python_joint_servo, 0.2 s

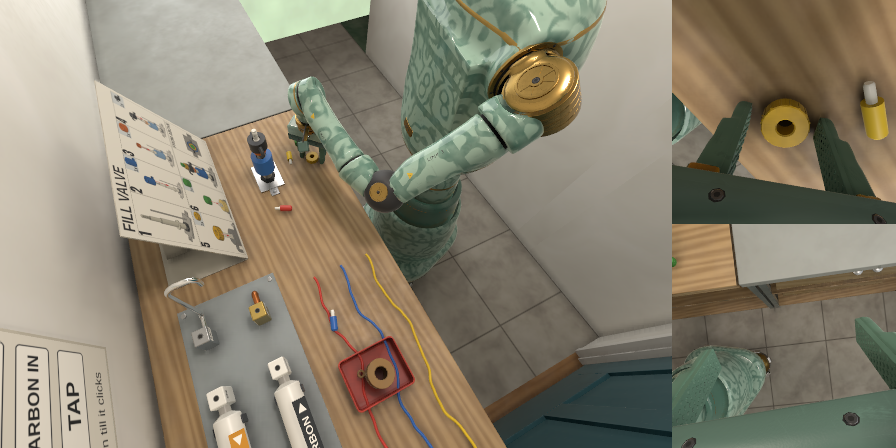R joints -25 74 72 142 -125 127 -22, 305 -379 294, 42 10 -90, 30 -95 4, 110. L joints 56 5 -66 90 96 -132 -6, 426 -16 13, 0 0 -100, 83 -55 0, 52. Torso joints 343. Base. Camera 497 585 725, -11 -46 -88, -97 22 1
right.servo_j([-0.440, 1.300, 1.263, 2.482, -2.176, 2.224, -0.384])
right.gripper.move(0.110)
left.servo_j([0.973, 0.090, -1.145, 1.567, 1.670, -2.302, -0.097])
left.gripper.move(0.052)
torso.move(0.343)
base.move(0.000, 0.000, 0.000)

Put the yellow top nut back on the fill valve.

left.servo_j([0.971, 0.089, -1.143, 1.562, 1.662, -2.297, -0.108])
